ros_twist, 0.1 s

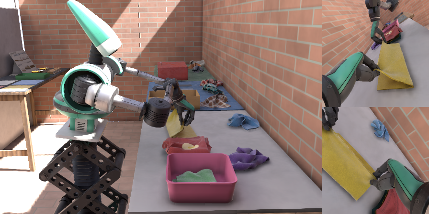R 465 115 86, -12 -5 -99, 93 34 -13, 0, tips 17 35 125, 22 50 126, 7 49 126, -12 47 121, -28 49 109. L 449 347 82, 17 -41 -89, -35 82 -45, 0, tips 17 -43 124, 23 -54 127, 7 -49 125, -12 -47 122, -28 -49 110. Base. Camera 348 -1437 600, 0 96 -27, 100 0 -2

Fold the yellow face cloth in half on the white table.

right_twist: {linear: {x: 0.054, y: 0.006, z: -0.081}, angular: {x: -0.06, y: 0.23, z: 0.00}}
right_gripper: {position: 0.000}
right_thumb: {thumb_x: 0.000, thumb_y: 0.000, thumb_z: 0.000}
right_index: {index_x: 0.000, index_y: 0.000, index_z: 0.000}
right_middle: {middle_x: 0.000, middle_y: 0.000, middle_z: 0.000}
right_ring: {ring_x: 0.000, ring_y: 0.000, ring_z: 0.000}
right_little: {little_x: 0.000, little_y: 0.000, little_z: 0.000}
left_twist: {linear: {x: 0.052, y: 0.006, z: -0.074}, angular: {x: -0.16, y: -0.09, z: -0.14}}
left_gripper: {position: 0.000}
left_thumb: {thumb_x: 0.000, thumb_y: 0.000, thumb_z: 0.000}
left_index: {index_x: 0.000, index_y: 0.000, index_z: 0.000}
left_middle: {middle_x: 0.000, middle_y: 0.000, middle_z: 0.000}
left_ring: {ring_x: 0.000, ring_y: 0.000, ring_z: 0.000}
left_little: {little_x: 0.000, little_y: 0.000, little_z: 0.000}
cmd_vel: {linear: {x: 0.000, y: 0.000}, angular: {z: 0.00}}
